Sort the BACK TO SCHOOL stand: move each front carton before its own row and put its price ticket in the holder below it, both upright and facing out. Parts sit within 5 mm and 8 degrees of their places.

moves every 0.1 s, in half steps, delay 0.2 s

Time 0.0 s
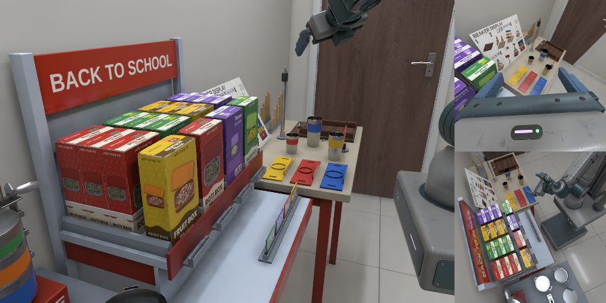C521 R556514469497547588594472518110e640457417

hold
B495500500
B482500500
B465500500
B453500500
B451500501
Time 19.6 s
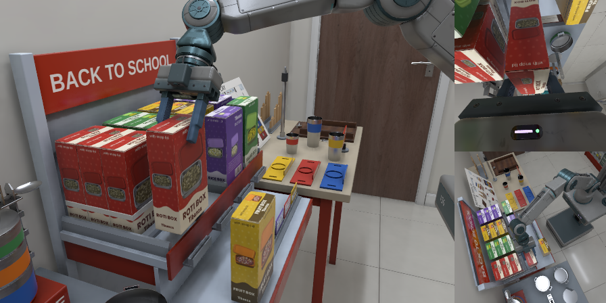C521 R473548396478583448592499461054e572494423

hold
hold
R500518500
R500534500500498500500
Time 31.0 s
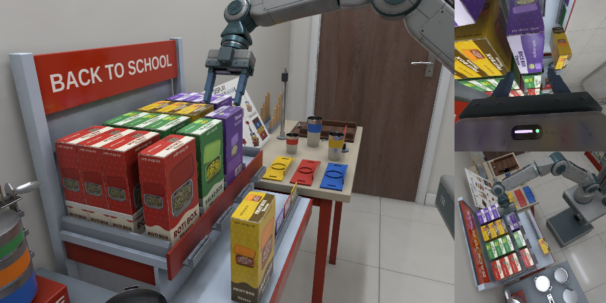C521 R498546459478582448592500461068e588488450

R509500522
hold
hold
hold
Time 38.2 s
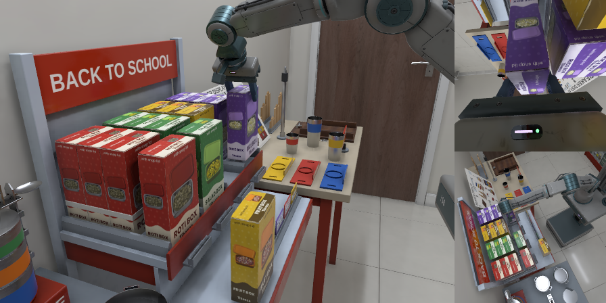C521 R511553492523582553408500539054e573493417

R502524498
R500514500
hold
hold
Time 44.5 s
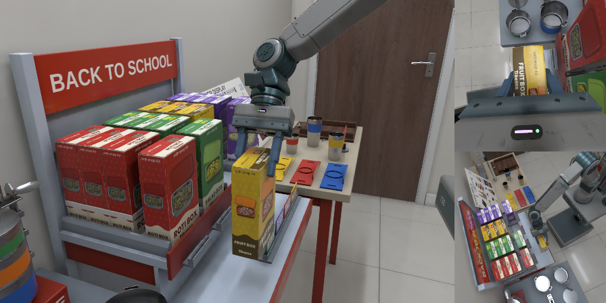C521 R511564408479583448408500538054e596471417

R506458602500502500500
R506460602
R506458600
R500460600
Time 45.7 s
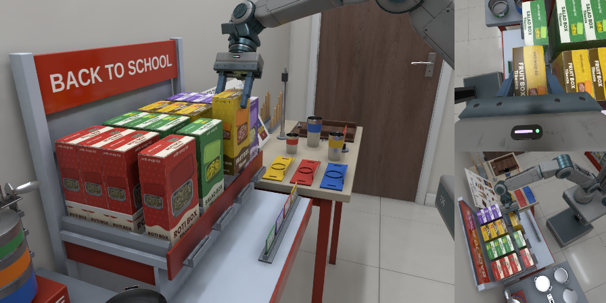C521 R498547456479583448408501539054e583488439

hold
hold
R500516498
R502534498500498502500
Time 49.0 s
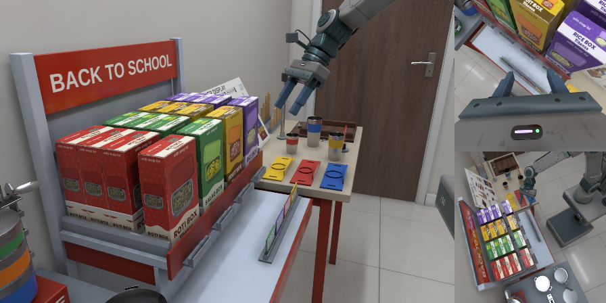C521 R539557467447583486475500597065e622460423

R547598522500548498500
R537604524500540498500
R527608523500532498500
R521608523500528498504
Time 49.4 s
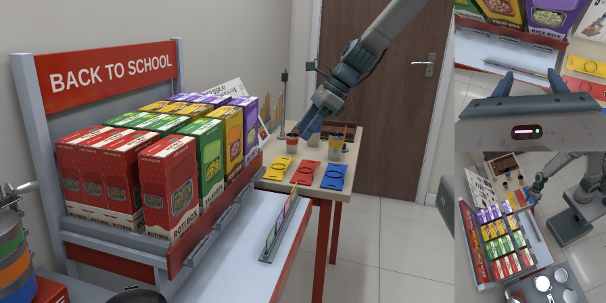C521 R550576471446584506512501599068e618462426

R515604523500526498500e401552520
R513594521502522498500
R511574518502518500500
R509550514502512500500
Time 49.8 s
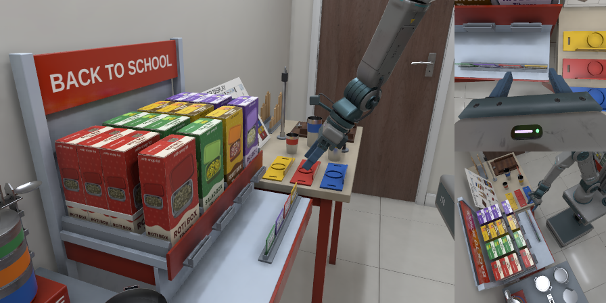C521 R554598476449585516532501595072e599472431

R504526508
R500508502500502500500
hold
hold
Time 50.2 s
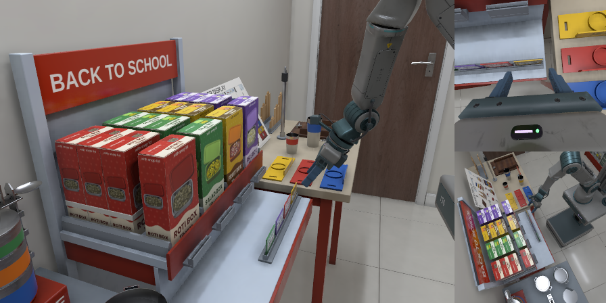C521 R555608478451585521538500592072e591478432

R488512502
R478526503
R474532505
R478530505
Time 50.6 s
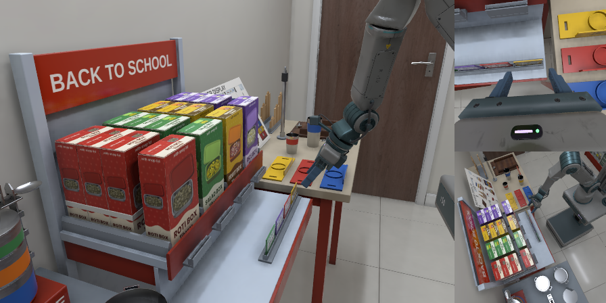C521 R553610479451585521539500592072e589480432

R482528505
R484526505
R486524505
R490520506
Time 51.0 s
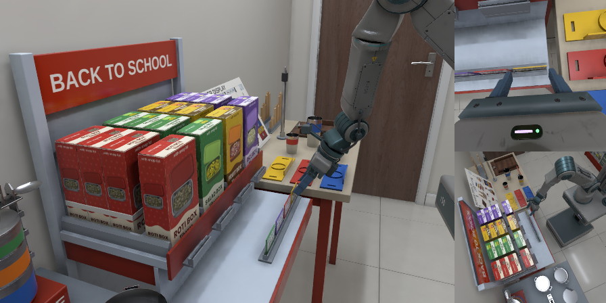C521 R549616480451585521539500592072e583486434

R494512504
hold
R500500500
R500500500500502500494
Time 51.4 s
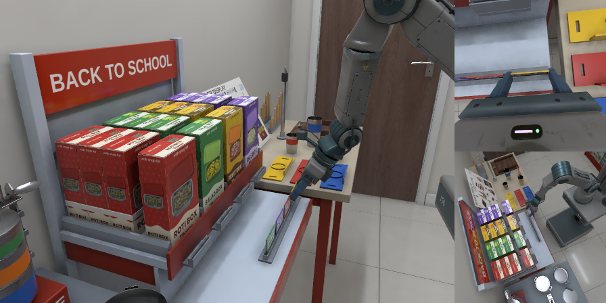C521 R547619481451585521539500592072e580489434

hold
hold
hold
R500474500500500500495
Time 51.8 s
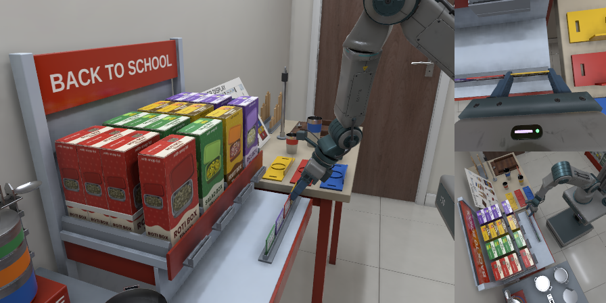C521 R547619481451585521539500592069e580489434

R498448500
R490430498
R478430493
R457436480
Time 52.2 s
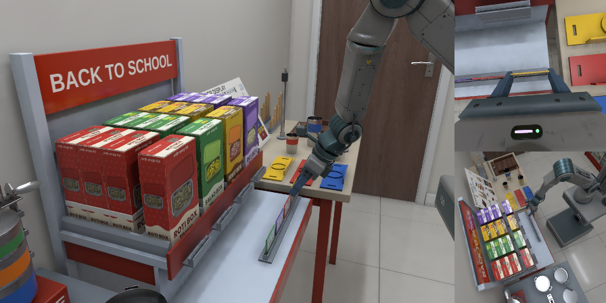C521 R547612481451585521540500592069e587481433

R441442466
R430454445
R427462431
R427468423
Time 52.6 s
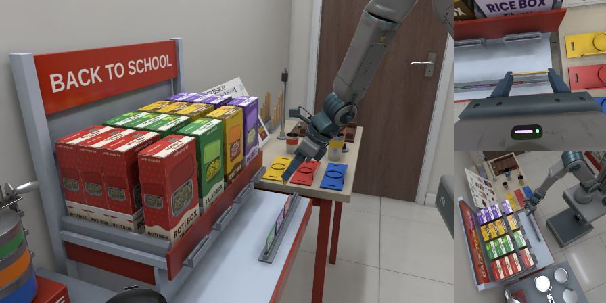C521 R537599476451585521540500592069e596474429

R429472423
R429478431
R428486443500500502500
R439496464
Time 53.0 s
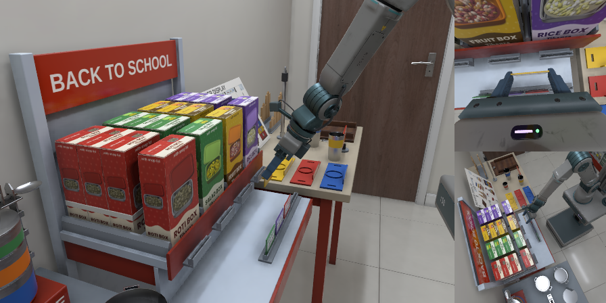C521 R520592458451585521540500592069e596472422

R455504480
R476504493
R492502498
hold
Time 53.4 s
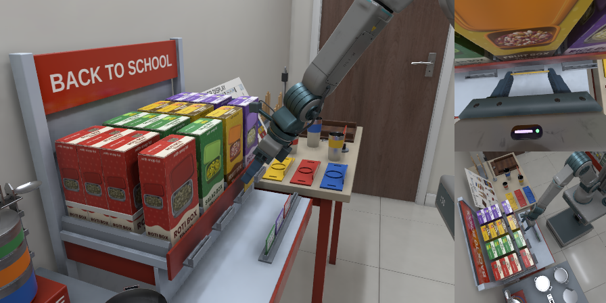C521 R511592453451584521539500592069e592475421

R500500500
hold
R500504502
R500510502
R498512502
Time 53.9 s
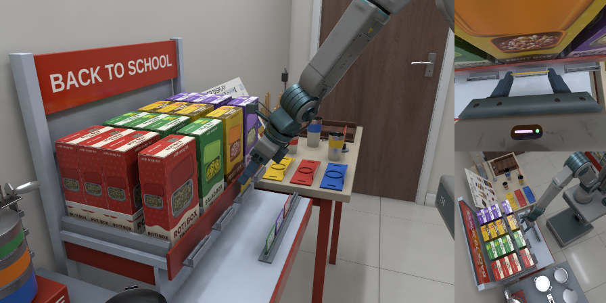C521 R510593453450584521539500592069e591475421

R498512500
R500510502
R500512502
R500512502
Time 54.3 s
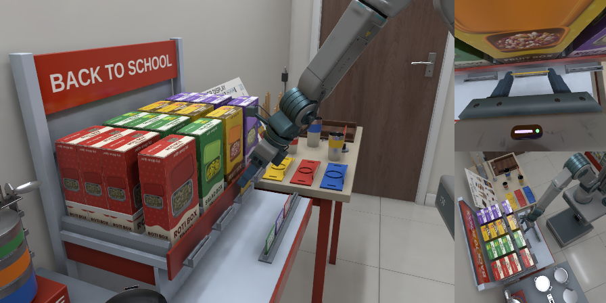C521 R510595453450584521539500592069e589477420

R500512500
R500510500
R500510500
hold
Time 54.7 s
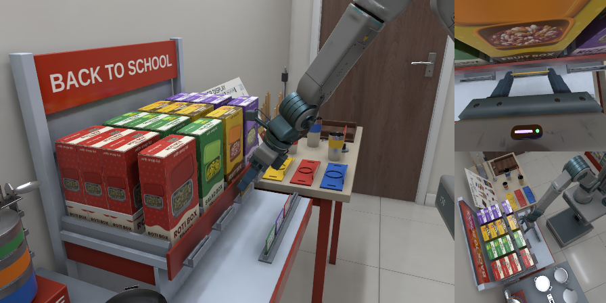C521 R510598454450584521539500592069e587478418

R500504500
hold
hold
R500500500
hold
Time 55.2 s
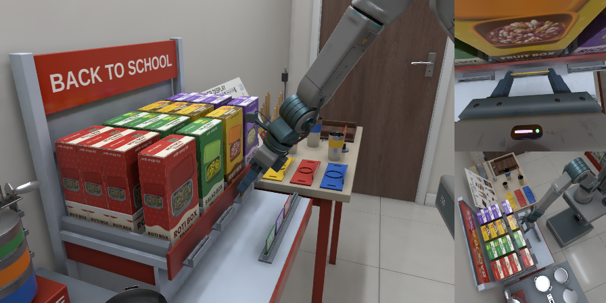C521 R510598453450584521539500592069e586479417

hold
hold
R500500500500500500510
R500500500500500500508
hold
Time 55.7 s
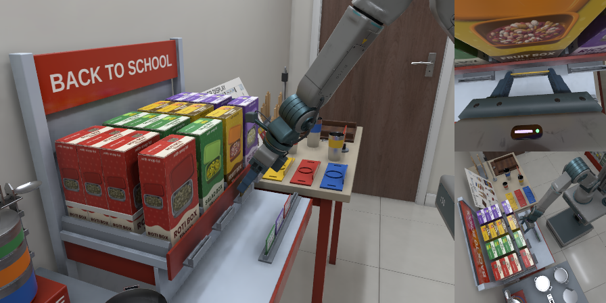C521 R510598453450584521539500592069e587479418

hold
R502498500
R510484496
R522468493
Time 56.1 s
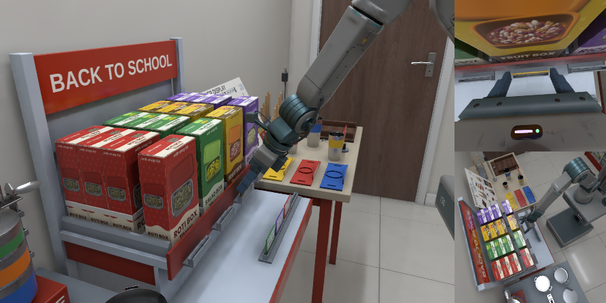C521 R510598453450584521539500592077e587479418

R536466493
R542476496
R552504504
R566528513500500498497
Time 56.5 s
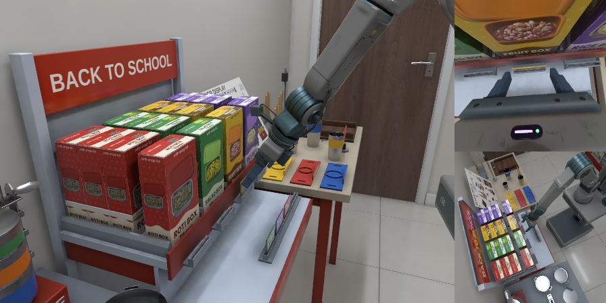C521 R515592452450584521539500592077e594473417

R577544519
R581548523
R581548523
R577546521e470524497
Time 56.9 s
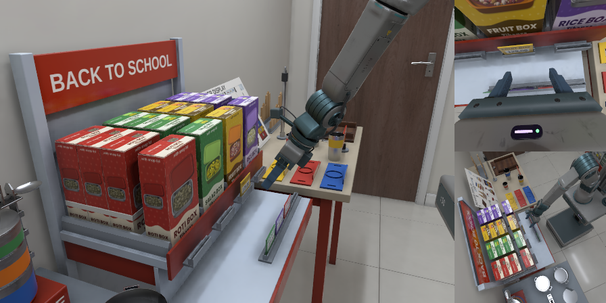C521 R532600455451585521539500592074e591475409

R561538516e476520505
R541526514e480516507
R522514507500498498500e488510504
hold
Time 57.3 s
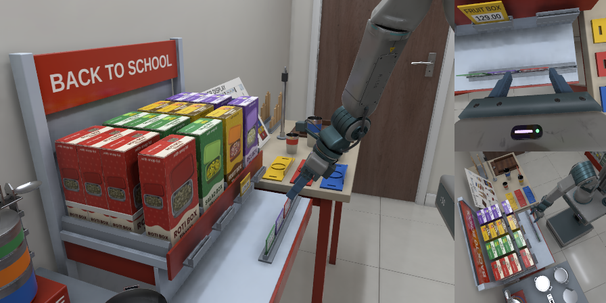C521 R544607459451584521539500592074e585479409

hold
hold
R490518504
R480534507
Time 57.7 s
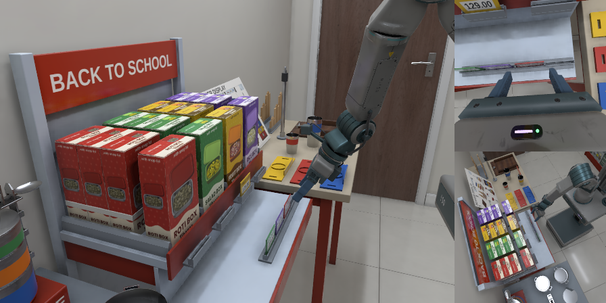C521 R546608459451585521539500592074e585480409

R476540509
R480534507
R484530507
R484526505
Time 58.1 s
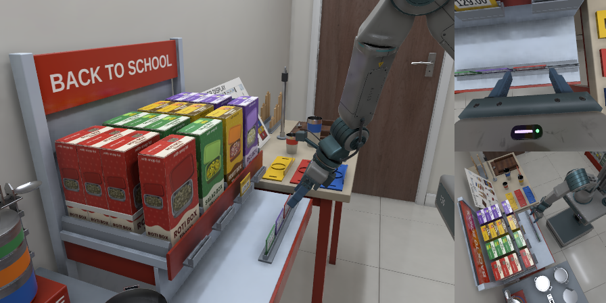C521 R541615461451585521539500592074e577487410

R492516504
hold
R500500500
R500500500500500500492
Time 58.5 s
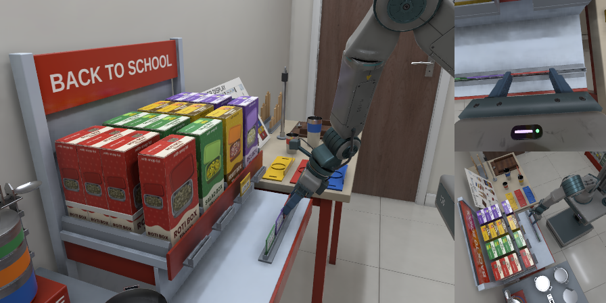C521 R539619462451585521539500592074e574491410

hold
hold
R500500500
R500500500500500500495
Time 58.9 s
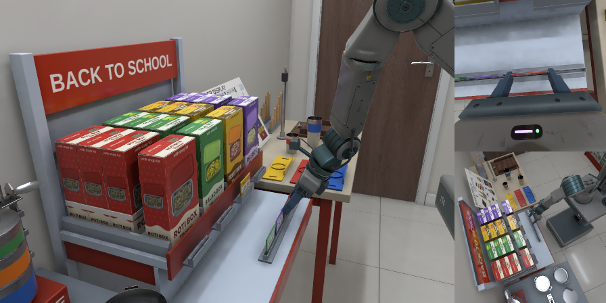C521 R539619462451585521539500592069e574491410

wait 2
R500476500
R498450500
R492434498
R480432493
R463438482
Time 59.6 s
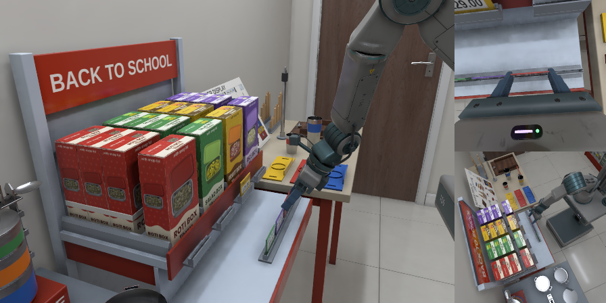C521 R539612461451585521539500592069e581483411

R451448468
R444464444
R441476422
R442482412
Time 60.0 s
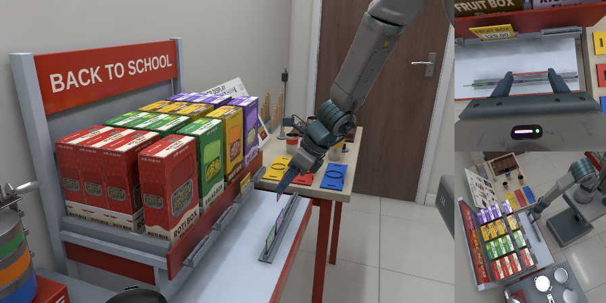C521 R531600457451585521539500592069e590475410

R444486410
R446488410
R446488408
R446486408
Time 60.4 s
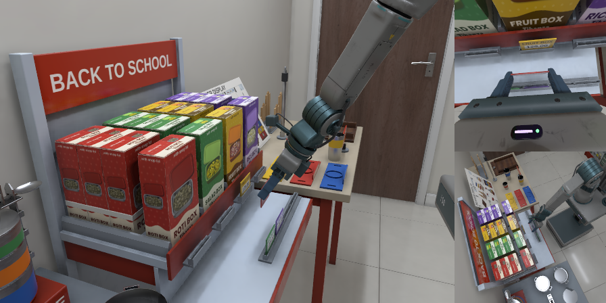C521 R519597439451585521539500592069e591475401

R446486410500500502500
R444486410
R446488410
R446488410e484516489
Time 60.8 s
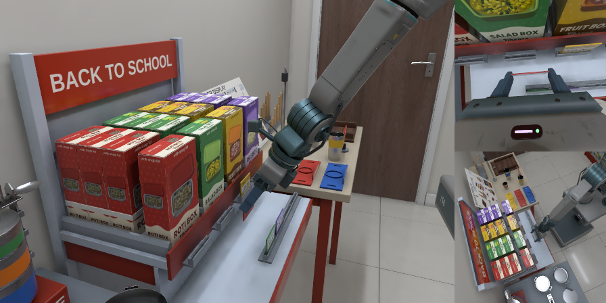C521 R506594417451585521539500592069e590477393

R446488412e480520495
R441490424e474526491
R441496436e469530487
R448504458e468532493
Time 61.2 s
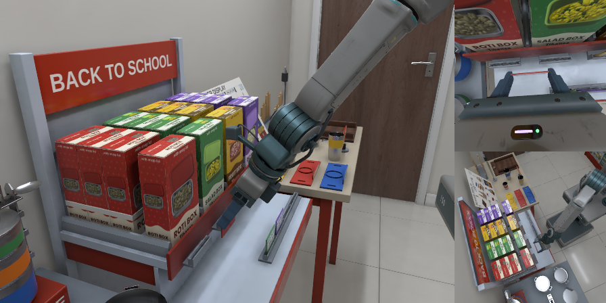C521 R494591399451585521539500592069e586482391

R459508478e474528497
R478506493
hold
R500500500
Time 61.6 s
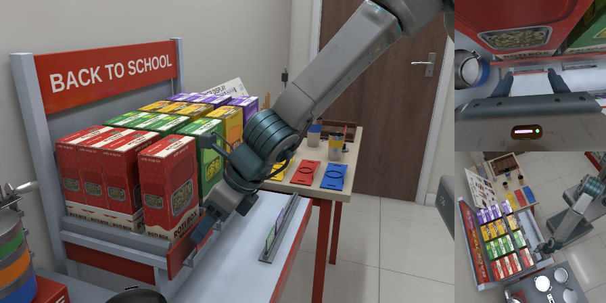C521 R485592393451585521539500592069e581487390

hold
hold
R500504502
R500508502
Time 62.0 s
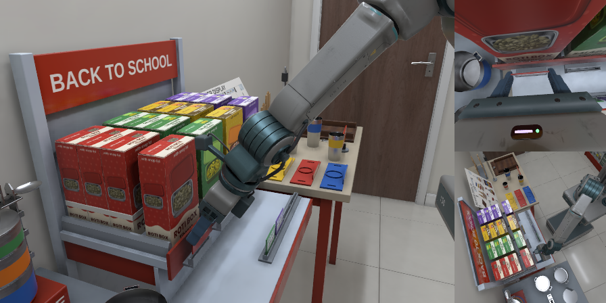C521 R485592393451584521539500592069e581487390

R498512502
R498512502
R498512502
R500510502
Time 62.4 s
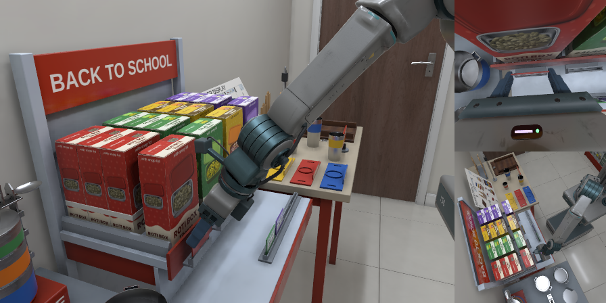C521 R485595394451585521539500592069e580488389

R500510500
R500512500
R500512500
R500510500
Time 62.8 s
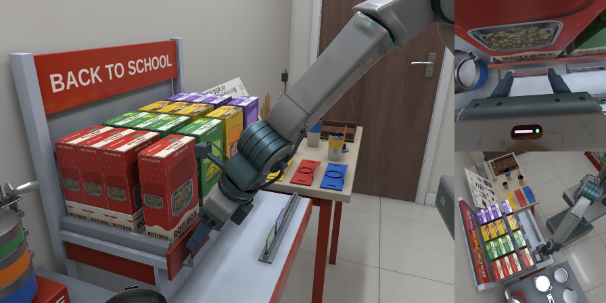C521 R484597394451585521539500592069e579490389

R500506500
hold
hold
R500500500500500500500
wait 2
